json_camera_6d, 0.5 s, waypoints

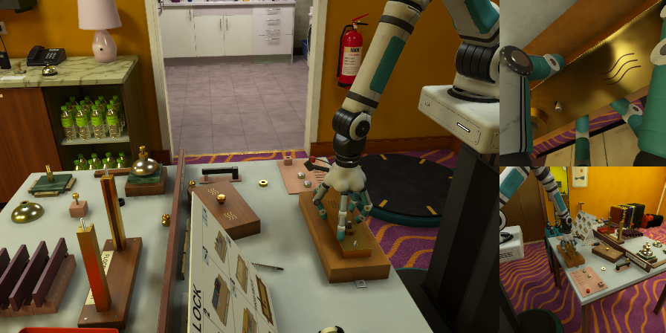R 238 124 1040, 1 89 46, 99 -6 10, 69, tips 0 -43 146, 106 -35 135, 25 34 146, -25 34 146, -103 -35 137. Base. Camera 662, -1 -88 -47
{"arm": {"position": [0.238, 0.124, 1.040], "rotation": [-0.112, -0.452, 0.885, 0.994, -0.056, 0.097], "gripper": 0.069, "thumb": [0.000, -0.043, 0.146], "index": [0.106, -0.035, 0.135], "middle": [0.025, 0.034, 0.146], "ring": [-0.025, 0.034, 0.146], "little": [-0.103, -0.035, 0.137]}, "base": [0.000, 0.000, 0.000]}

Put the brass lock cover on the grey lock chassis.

{"arm": {"position": [0.240, 0.125, 1.041], "rotation": [-0.112, -0.466, 0.878, 0.994, -0.062, 0.094], "gripper": 0.074, "thumb": [0.000, -0.047, 0.146], "index": [0.106, -0.036, 0.136], "middle": [0.027, 0.036, 0.146], "ring": [-0.027, 0.036, 0.147], "little": [-0.102, -0.033, 0.139]}, "base": [0.000, 0.000, 0.000]}
